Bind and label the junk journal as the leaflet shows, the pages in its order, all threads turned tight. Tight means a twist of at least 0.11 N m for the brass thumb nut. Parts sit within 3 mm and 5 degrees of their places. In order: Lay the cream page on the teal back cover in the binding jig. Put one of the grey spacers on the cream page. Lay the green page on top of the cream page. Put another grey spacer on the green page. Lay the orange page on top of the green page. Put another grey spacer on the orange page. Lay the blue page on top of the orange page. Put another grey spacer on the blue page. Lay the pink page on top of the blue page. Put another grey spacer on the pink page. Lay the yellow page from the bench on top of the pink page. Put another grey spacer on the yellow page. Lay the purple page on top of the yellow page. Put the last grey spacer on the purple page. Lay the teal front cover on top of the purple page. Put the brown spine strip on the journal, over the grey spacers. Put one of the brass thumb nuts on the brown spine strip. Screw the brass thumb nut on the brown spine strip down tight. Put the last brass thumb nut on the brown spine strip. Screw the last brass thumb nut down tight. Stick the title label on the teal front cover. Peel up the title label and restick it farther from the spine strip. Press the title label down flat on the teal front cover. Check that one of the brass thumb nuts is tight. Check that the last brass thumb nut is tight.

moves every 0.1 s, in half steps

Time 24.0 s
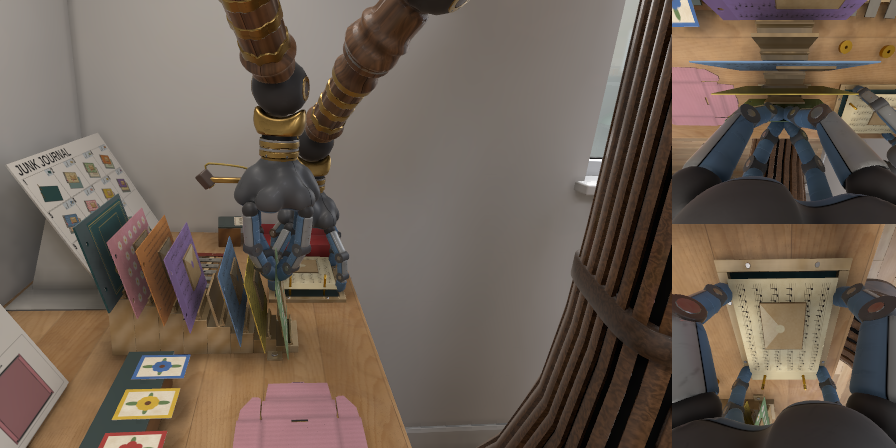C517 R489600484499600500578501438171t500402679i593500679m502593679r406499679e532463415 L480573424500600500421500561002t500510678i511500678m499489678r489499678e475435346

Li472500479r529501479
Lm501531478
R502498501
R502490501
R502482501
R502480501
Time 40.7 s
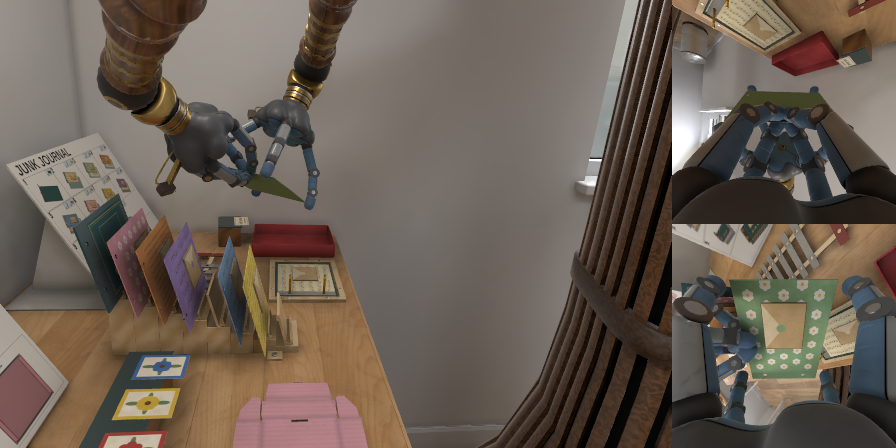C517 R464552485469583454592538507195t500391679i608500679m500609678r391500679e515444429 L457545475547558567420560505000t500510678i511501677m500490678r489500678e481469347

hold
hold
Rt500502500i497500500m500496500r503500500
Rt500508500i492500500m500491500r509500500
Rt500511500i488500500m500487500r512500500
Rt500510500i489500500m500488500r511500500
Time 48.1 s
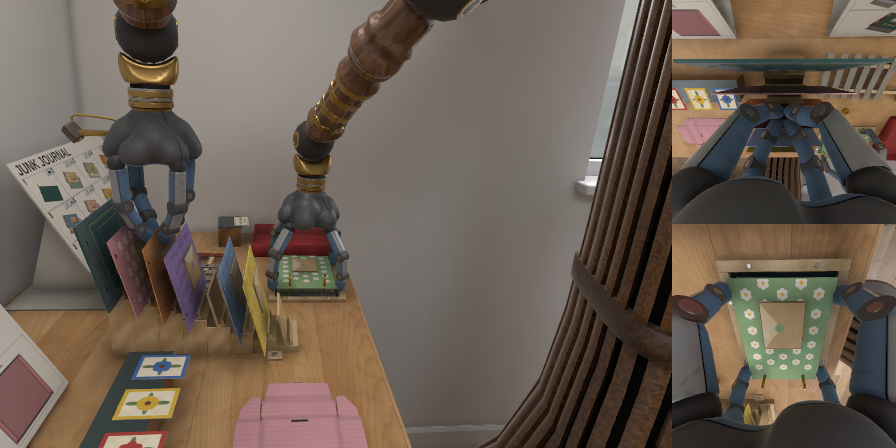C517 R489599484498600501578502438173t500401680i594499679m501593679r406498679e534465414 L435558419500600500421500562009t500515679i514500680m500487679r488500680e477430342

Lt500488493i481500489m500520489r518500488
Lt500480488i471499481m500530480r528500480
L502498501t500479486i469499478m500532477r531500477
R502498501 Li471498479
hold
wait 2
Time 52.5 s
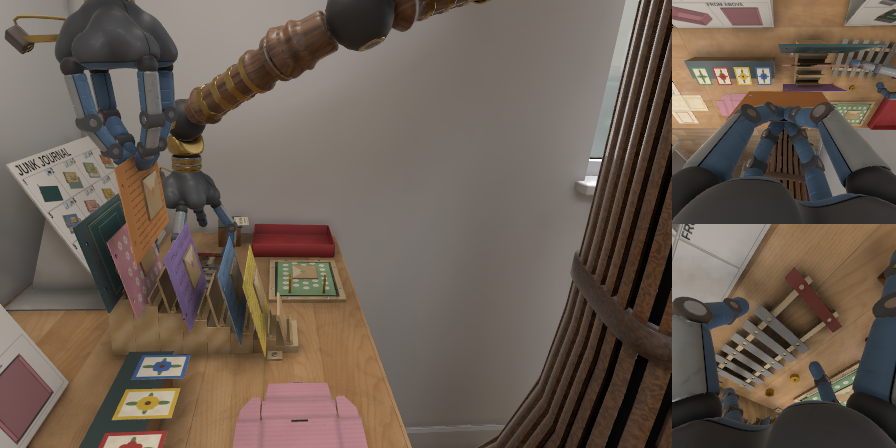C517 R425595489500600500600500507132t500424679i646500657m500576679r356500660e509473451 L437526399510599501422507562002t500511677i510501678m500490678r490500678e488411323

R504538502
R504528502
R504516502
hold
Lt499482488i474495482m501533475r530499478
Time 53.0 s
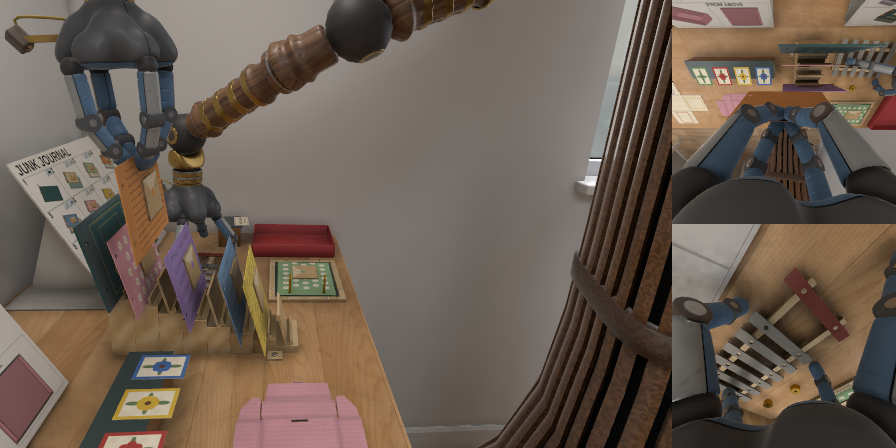C517 R425601489500600500600500507132t500424679i646500657m500576679r356500660e509478454 L437526399510599501422508562002t500511677i510501678m500490678r490500678e488411323

Rt500503500m500497500r498500498
Rt500505500m500495500
Rm500495500
Rt500505500m500495500r497500497
Rt500502500i499500501r497500497
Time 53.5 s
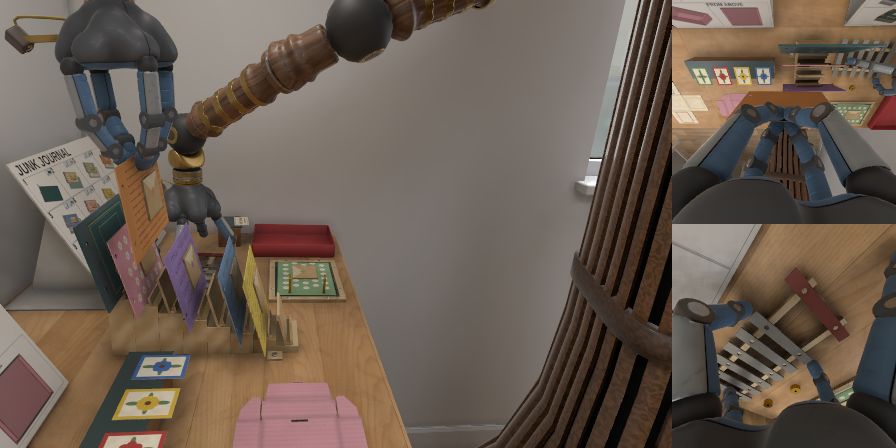C517 R425601489500600500600500508120t500430679i646500657m500570679r358500661e509478454 L437526399510599501422508562002t500511677i511501678m500490678r490500678e488411323

Rt500506499i494500505m500492499r500499500
Rt500501500i499500500m500498500r496500496
Rt500504500i497500502m500494500r498500498
Rt500504500i493500505r501500501
Ri494500505r503500502
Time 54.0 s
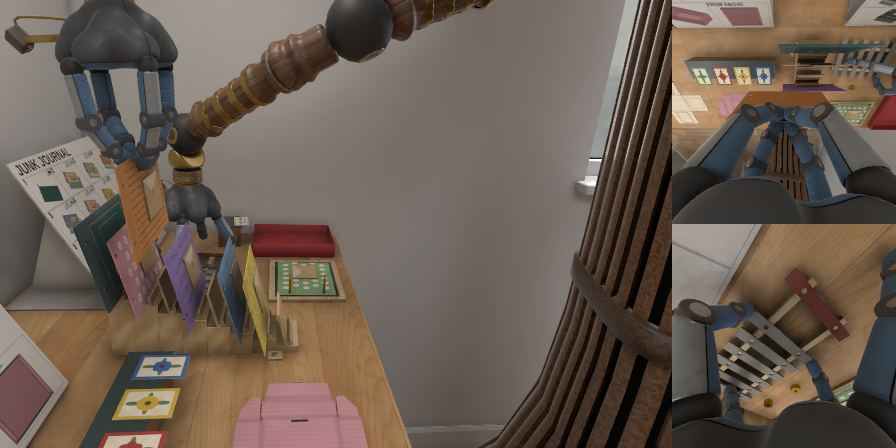C517 R425601489500600500600500508116t500432679i639500662m500568679r360500663e509478454 L437526399510599501422508562002t500511677i511501678m500490678r490500678e488411323

Ri495500504m500496500
R504496502t500502500i496500503m500497500
R504484502i498500502m500498500r502500501
R509468500i501500500r501500500 Lt499482489m501534474
R537458498i503500498m500498500r499500499 Lt499482489
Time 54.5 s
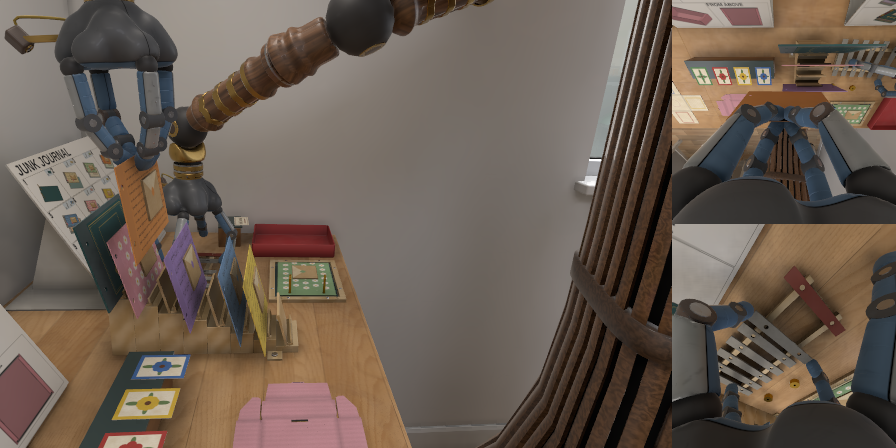C517 R425598489500600500600500508117t500432679i636500665m500568679r364500665e510475452 L437526399510599501422508562002t500511677i511501678m500490678r490500678e488411323

R566456497t500501500i504500497r496500497 Lt499482489
R586464493i504500497r496500497 L504496502t499482488
R598476490r497500498e540484428 Lt499482488
R601482489499498497500t500502500 Lt499482488
R601484485i501500499 Lt499482488
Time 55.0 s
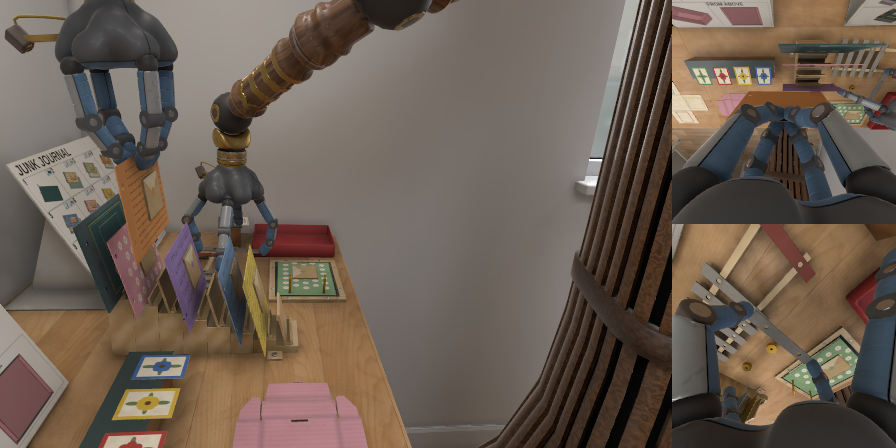C517 R451589486499600499600501508117t500431679i642500662m500568679r359500661e520467430 L437526399510599501422508562002t500511678i511501678m500490678r490500678e488411323

R600488478r501500501 Lt499482488
R597490470501498498500 Lt499482488m501534473
R595492460i499500501 Lt499482488
R593492452501498498500i498500502 Lt499482488
R585494448501496498500i499500501 Lt499482488
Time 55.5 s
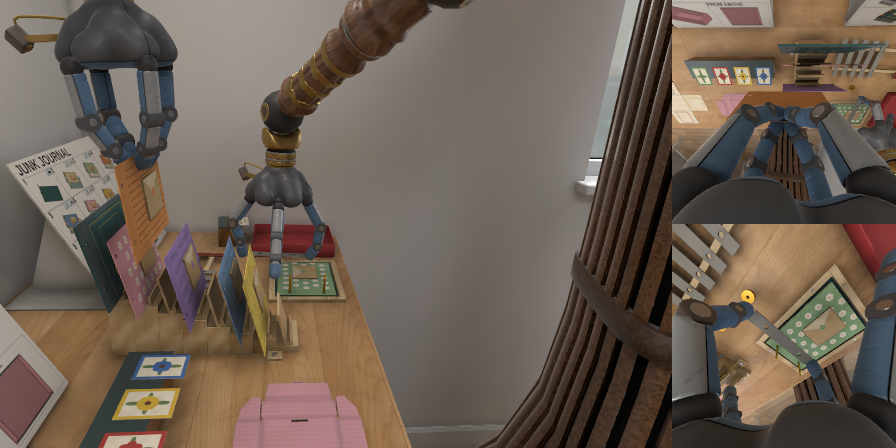C517 R476586475498600500599502510117t500432679i641500662m500568679r360500662e536461411 L437526399510599501422508562001t500511678i511501678m500490678r490500678e488411323

R580498450i501500499 Lt499482488
R566498456499498497500 Lt499482488
R552498466499498497500 Lt499483488
R536498477r499500499 Lt499483489i475494483
R523500489i503500497 Lt498483489
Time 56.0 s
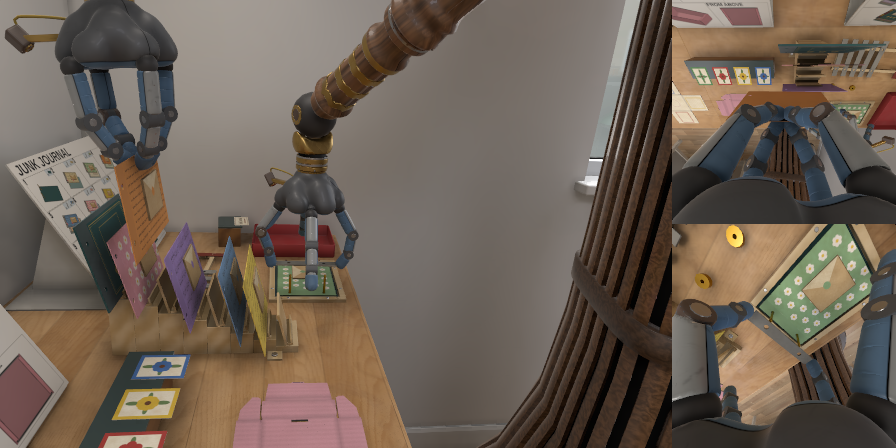C517 R490586466499600500599501512117t500432679i640500663m500568679r360500662e549458401 L437526399510599501422508562002t500511677i511501678m500490678r490500678e488411323

R511500496 Lt498483489
Lt498483489
R502498501 Lt498483489
Lt498483489
Lt498483489m501535473
Lt498483489
Lt498483489
Lt498483489
Lt498483489
Lt498483489m501535472
Lt498483489
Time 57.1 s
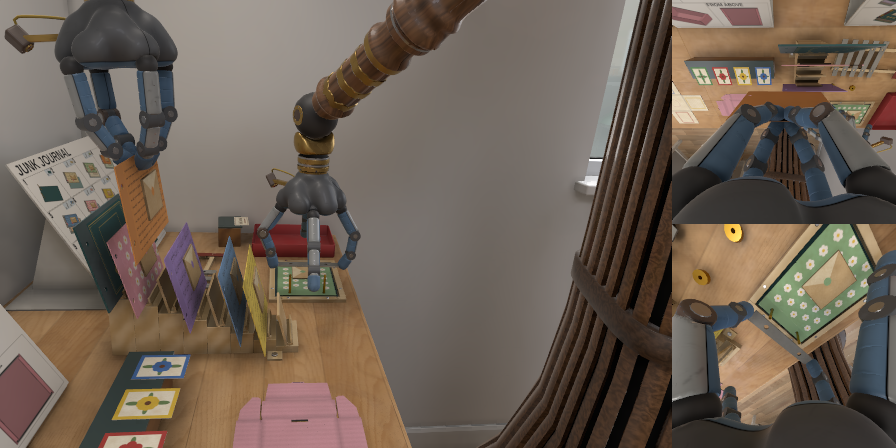C517 R491586465500600500599500512117t500432679i639500664m500568679r359500662e550458401 L437526399510599501422508562002t500511677i511501678m500490678r490500678e488411323

R503506504 Lt498483489
R502514505502500501500 Lt498483489
R502520505 Lt498483489
R502524505502500501500 Lt498483489
R502522505 Lt498483489
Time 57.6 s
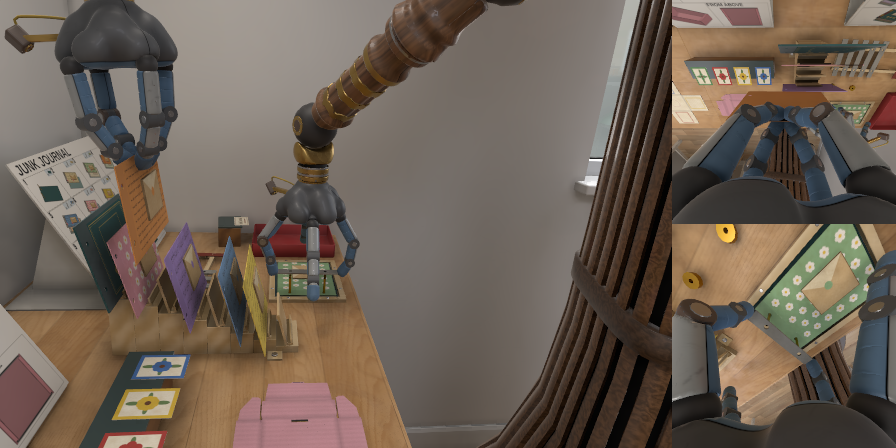C517 R491591466500600501599500512117t500432679i639500664m500568679r359500662e550461402 L437526399510599501422507562002t500511677i511501678m500490678r490500678e488411323

R504520502 Lt498483489
R503526499502500501500 Lt498483489
R502532501506498501500 Lt498483489
R502528501 Lt498483489
R503518499502500501500 Lt498483489m502535472
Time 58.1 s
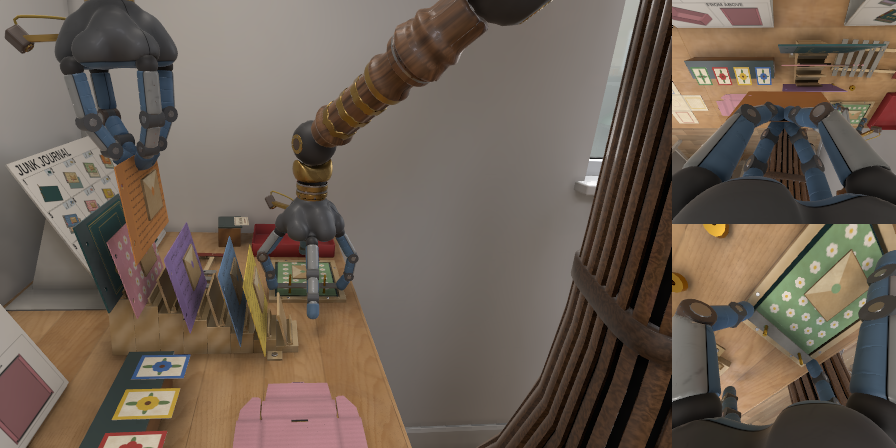C517 R491598466500600504599500513117t500432679i638500664m500568679r359500661e551466403 L437526399510599501422507562002t500511677i511501678m500490678r490500678e488411323

R504508502 Lt498483489
R502502501 Lt498483489
Lt498483489
Lt498483489i476494484
Lt498483489
Lt498483489m502536471
Lt498483489
Lt498483489
Lt498483489
Lt498483489
Rt500501500m500498500 Lt498483489
Rt500495501i500500499m500504501r504500503 Lt498483489
Rt500482503i492500505m500518503r514500510 Lt498483489
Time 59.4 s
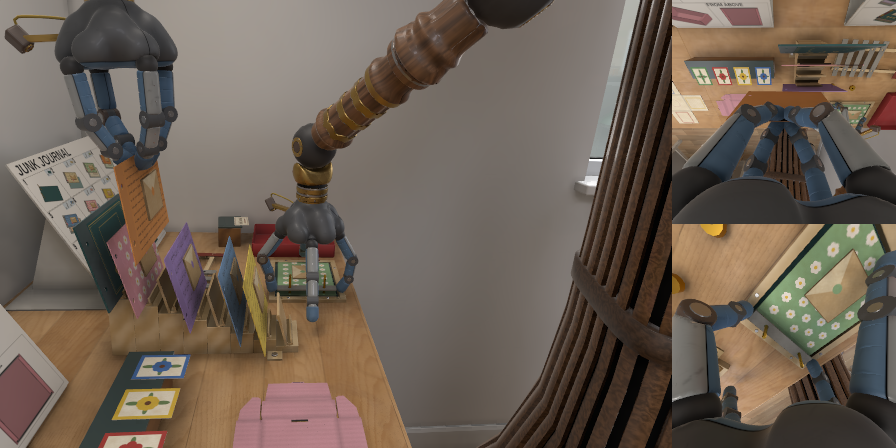C517 R491599466499600504599500512119t500430679i638500665m500569679r360500662e551467403 L437526399510599501422508562002t500511677i511501678m500490678r490500678e488411323

Rt500468502i484500510m500527502r524500515 Lt498483489
Rt500467498i479500510m500535498r525500513 Lt498483489
Ri485500506r519500509 Lt498483489
Rt500490498r510500504 Lt498483489
Rt500499500i497500500m500505499 Lt500484489i477494484
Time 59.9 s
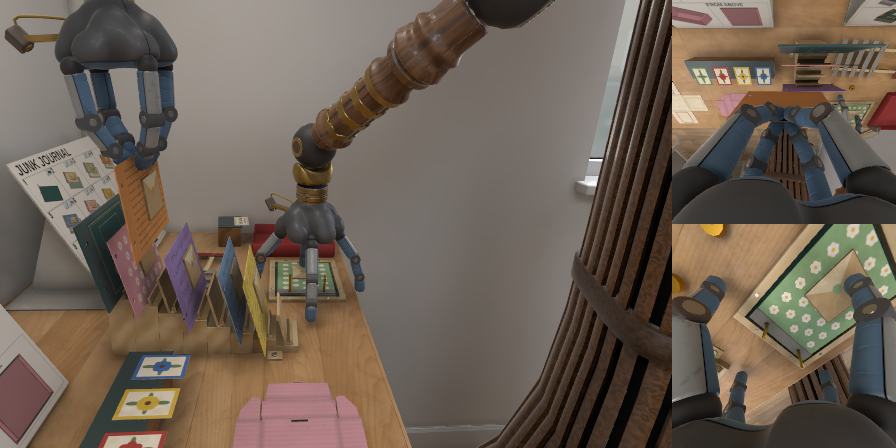C517 R491599466499600504599500512195t500391679i611500679m500608679r389500679e551467403 L437526399510599501422508562002t500511677i511501678m500490678r490500678e488411323

Rt500499500 Lm503535471r529500478
hold
R504496502i499500500m500499500r501500500 L504500506501498498500
R504488502 L507502517503494495500
R500474504t500501500 L510506534506490492500m502535471
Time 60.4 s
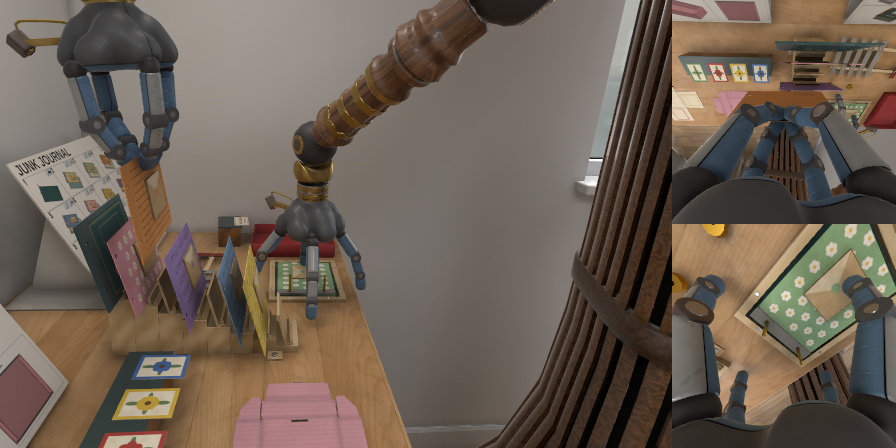C517 R491598466499600504599500512195t500391679i609500679m500609679r391500679e551466403 L438527400512599502420508560002t500512677i511501678m500491678r490500678e487413324

R500458509499500502500 L514510554509486486500
R497446519496500505500 L519514567511480481500t498483490i476493485m502536471r530499479
R493440532490500506500 L521518575513478478500t498483490
R492440543485498508500e466480515 L519518574513478478500t498483489r530499478
R491442547484498510500 L519518574513478478500t498483489i476493484
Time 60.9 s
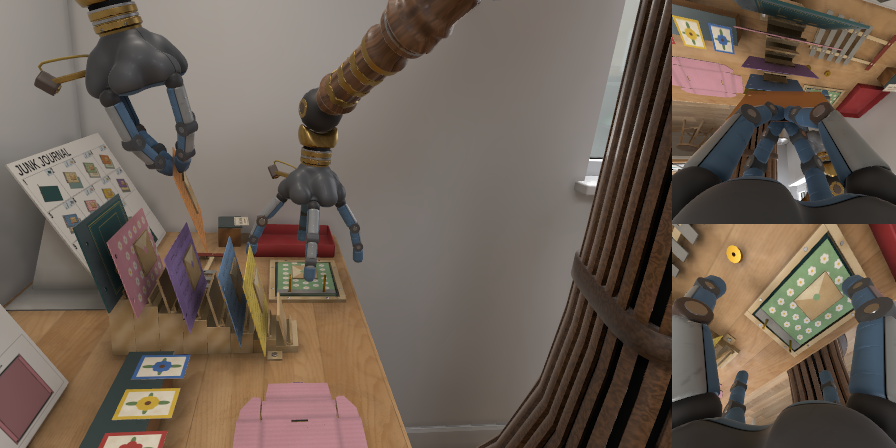C517 R489582473493600496599507513195t500392679i609500679m500609679r391500679e547459403 L443531420530594518413519544002t500512678i511501678m500491678r490500678e482424331

R488442548484498510500 L521518575513476478500t498483489
R486442547484498510500 L521518575515476478500t498483489
R484440546484498510500 L521518575515478478500t498483489
R482440540482498509500 L522520573515478478500t498483489
R478440536481498511500 L522520573513476478500t498483489
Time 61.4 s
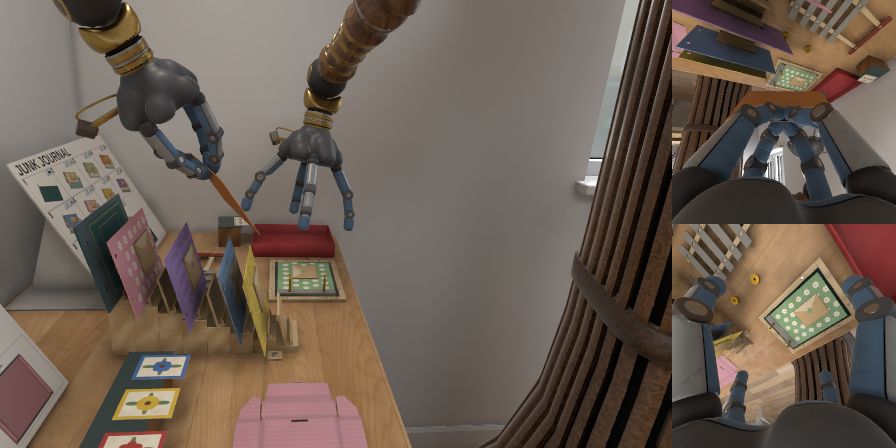C517 R483566484484597481597519513195t500392679i609500679m500609679r391500679e535454410 L449537441543582537410534528002t500512678i511501678m500491678r490500678e478440337

R473440533480498513500 L521518575513476478500t498483489
R469440527480498513500 L523518576515478478500t498483489
R467442522481498511500 L524520574515478478500t498483489
R467446517481498511500 L522520573515476478500t498483489m502536470
R469452514482498509500 L521518570514478480500t498483489
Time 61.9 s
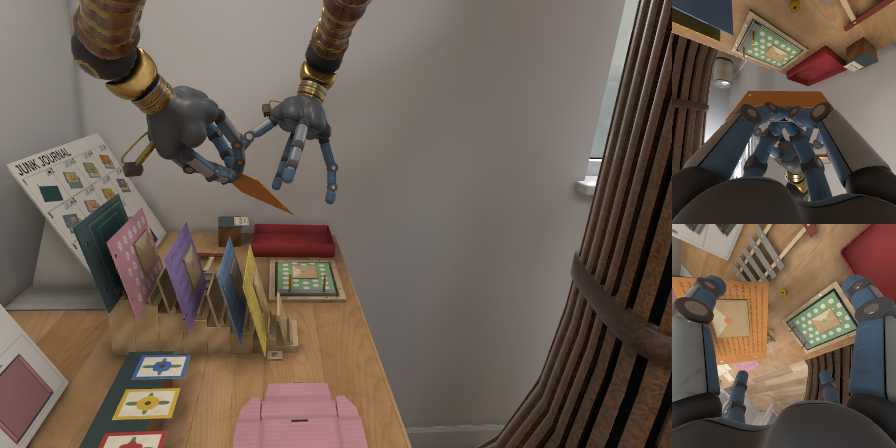C517 R474550490474590464594532511195t500392679i609500679m500609679r391500679e521446422 L454542463549566557415551515002t500512678i511501678m500491678r490500678e478457344

R473460509485498508500 L518516562511480481500t498483489
R479468506488500507500 L518512553510482485500t498483489
R486476506493500505500 L514508540508486488500t498483489
R493486505496500505500 L510504525505492494500t498483489
R496492503496500503500 L507502512504496497500t498483489
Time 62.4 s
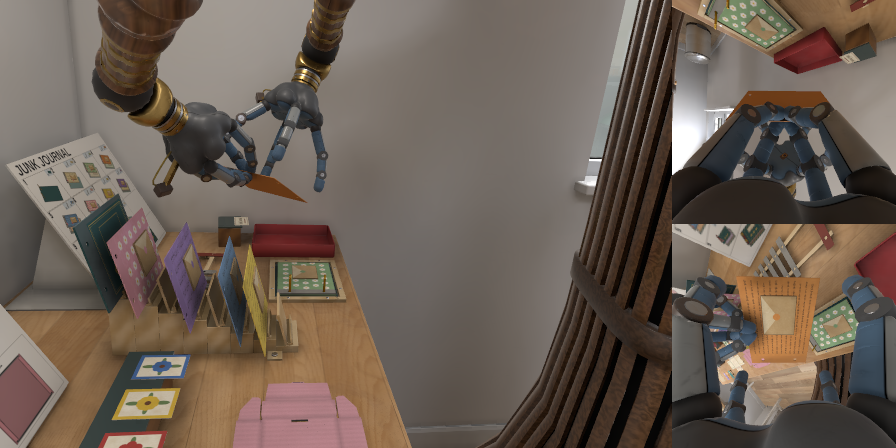C517 R469543491470585457592537509195t500392679i609500679m500609679r391500679e515442428 L457545474549556567420559509002t500512678i511501678m500491678r490500678e480468348

Lt498483489
R502498501 Lt498483489
Lt498483489i477493484
Lt498483489
Lt498483489
Lt498483489i477493485
Lt498483489
Lt498483489
Lt498483489
Lt498483489
R501502498 Lt498483489
R496512489498502499500 Lt498483489
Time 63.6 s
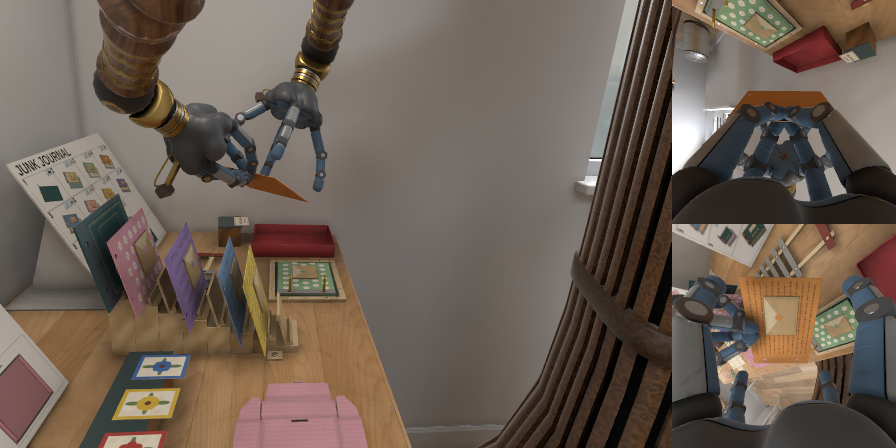C517 R468543490469585457592538509195t500392679i609500679m500609679r391500679e515442429 L457545474549555567420560509002t500512678i511501678m500491678r490500678e480468347

R493522483 Lt498483489
R488530479 Lt498483489
R489532481499502502500 Lt498483489
R495524488 Lt498483489
R498512495 Lt498483489
